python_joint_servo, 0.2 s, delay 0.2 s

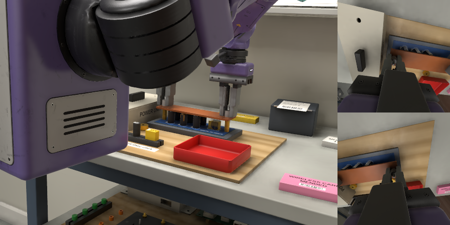R joints 117 9 47 71 -26 -81 59, 587 -75 77, 0 0 -100, 11 -99 0, 15. L joints 126 11 37 80 -21 -73 65, 566 108 77, 0 0 -100, 11 -99 0, 15. Torso joints 680. Base. Camera -258 -519 288, 78 58 -23, 61 -79 5
right.servo_j([2.050, 0.163, 0.817, 1.231, -0.449, -1.412, 1.026])
right.gripper.move(0.015)
left.servo_j([2.196, 0.191, 0.648, 1.403, -0.365, -1.271, 1.142])
left.gripper.move(0.015)
torso.move(0.680)
base.move(0.000, 0.000, 0.000)

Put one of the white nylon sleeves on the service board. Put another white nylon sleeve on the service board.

right.servo_j([2.073, 0.166, 0.823, 1.231, -0.426, -1.440, 1.028])
right.gripper.move(0.012)
left.servo_j([2.221, 0.194, 0.653, 1.402, -0.343, -1.300, 1.146])
left.gripper.move(0.012)
